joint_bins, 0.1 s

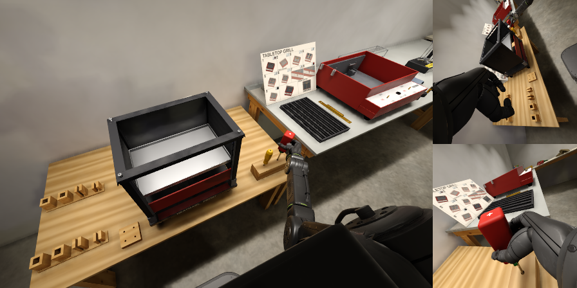R joints 10 10 39 65 6 -9 70, 522 -562 211, 90 0 -43, 0 -100 0, 41, tips 13 10 105, 16 62 104, 3 65 105, -11 70 102, -24 60 92. L joints 48 119 -66 102 148 -61 -99, 313 512 490, 17 5 -98, -46 89 -3, 8, tips 14 -25 90, 14 -55 92, 5 -37 62, -8 -33 55, -18 -33 50. Torso joints 831. Base. Head -23 49. Camera 124 -30 858, 60 -26 -75, -40 -92 0

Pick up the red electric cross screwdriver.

118 130 124 150 133 113 132 82 128 128 128 128 128 128 128 128 128 128 128 128 128 128 128 128 128 128 128 128 128 128 27 128 128 128 128 128 128 128 128 128 128 128 128 128 128 128 128 128 128 128 128 128
